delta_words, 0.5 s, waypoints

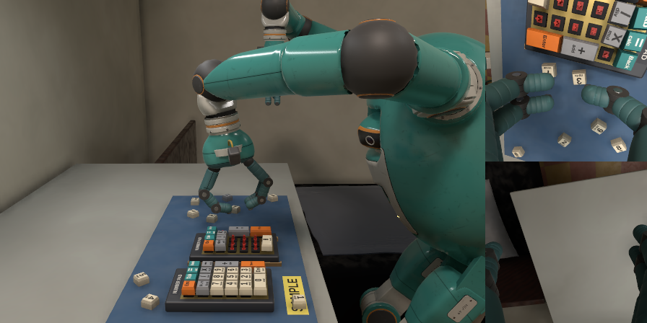R 85 128 1202, 0 100 0, -12 0 -99, 126, tips 0 -75 146, 12 74 147, -12 74 147. L -6 283 751, 18 98 -1, -98 18 -13, 24, tips 0 23 131, 12 -18 130, -12 -19 131. Camera 349, 0 25 97, 100 1 0

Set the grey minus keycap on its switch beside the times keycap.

R down 1 L left 29 down 23 away 182 tipnear 2 ccw 28 tipleft 10 close 3t500497499i500500500m500500500
